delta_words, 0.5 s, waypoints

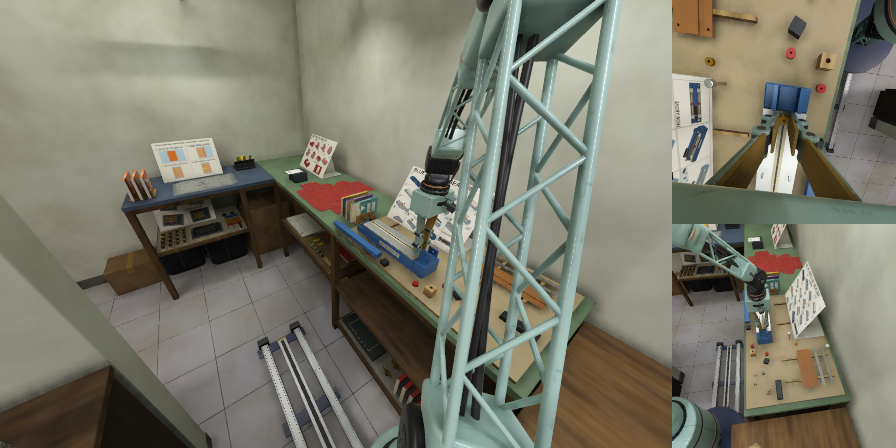R 326 539 695, 0 100 0, -84 0 -53, 17. Base. Camera 648, 0 53 85, 100 0 0

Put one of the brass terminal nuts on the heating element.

R down 1 open 15 B500500500
